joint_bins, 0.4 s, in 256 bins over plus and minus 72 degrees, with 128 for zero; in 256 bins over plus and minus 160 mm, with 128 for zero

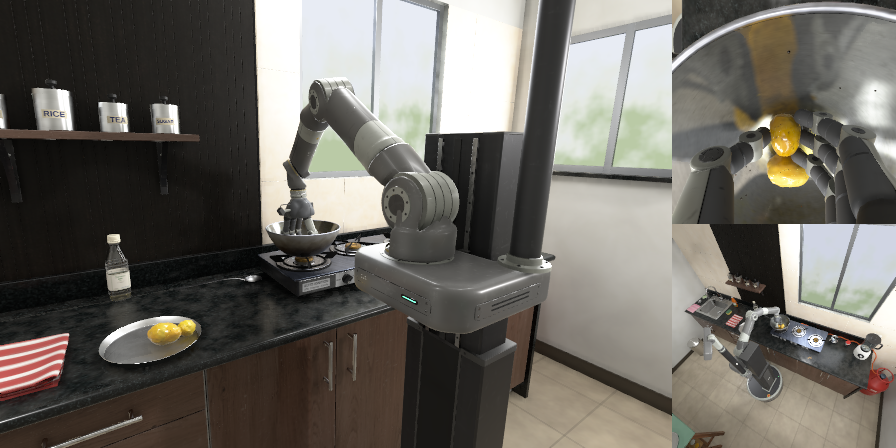R joints 88 49 -13 77 -10 69 -45, -15 -634 992, -3 7 -100, 25 -96 -8, 34, tips 0 -28 176, 30 22 178, 0 29 179, -30 22 178. Torso joints 855. Base. Camera 585 495 1346, -54 -81 -21, -83 55 1

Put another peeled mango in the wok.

128 128 128 128 128 128 128 71 128 118 129 128 136 128 128 135 129 128 137 128 128 128 128 128
